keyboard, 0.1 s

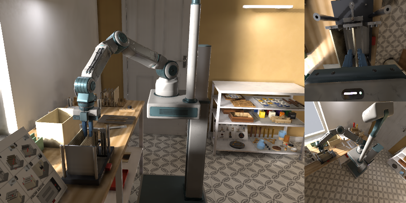R -284 453 993, 0 100 0, 100 0 -6, 14. Base. Camera 623, 0 29 96, 100 -1 0

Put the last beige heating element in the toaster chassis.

> r9 w21 z3
